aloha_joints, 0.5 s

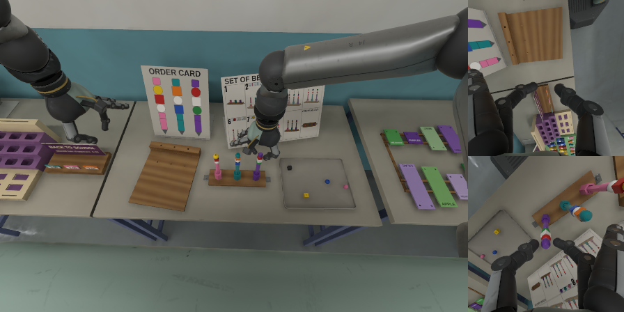R joints 99 19 -114 103 -67 4 114, 482 -71 195, -1 0 -100, 52 85 -1, 23, tips 0 -21 145, 23 96 135, 0 19 147, -23 95 135. L joints 131 66 -127 117 -83 15 120, 446 377 333, 0 -1 -100, -95 30 0, 27, tips 0 23 144, 23 -100 131, 0 -22 146, -23 -102 129. Torso joints 856. Base. Head 2 59. Camera 124 4 767, 52 2 -86, 4 -100 0
[2.287, 1.145, -2.220, 2.041, -1.453, 0.255, 2.087, 0.21, 0.000, 0.023, 0.144, 0.023, -0.100, 0.131, 0.000, -0.022, 0.146, -0.023, -0.102, 0.129, 1.735, 0.336, -1.997, 1.801, -1.176, 0.078, 1.995, 0.18, 0.000, -0.021, 0.145, 0.023, 0.096, 0.135, 0.000, 0.019, 0.147, -0.023, 0.095, 0.135, 0.856, 0.000, 0.000, 0.000, 0.035, 1.023]

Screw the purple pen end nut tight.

[2.289, 1.144, -2.218, 2.040, -1.456, 0.257, 2.087, 0.22, 0.000, 0.023, 0.144, 0.023, -0.103, 0.129, 0.000, -0.022, 0.146, -0.023, -0.102, 0.129, 1.832, 0.292, -2.121, 1.818, -1.054, 0.146, 0.957, 0.19, 0.000, -0.021, 0.145, 0.023, 0.102, 0.130, 0.000, 0.021, 0.147, -0.023, 0.102, 0.130, 0.854, 0.000, 0.000, 0.000, 0.034, 1.023]
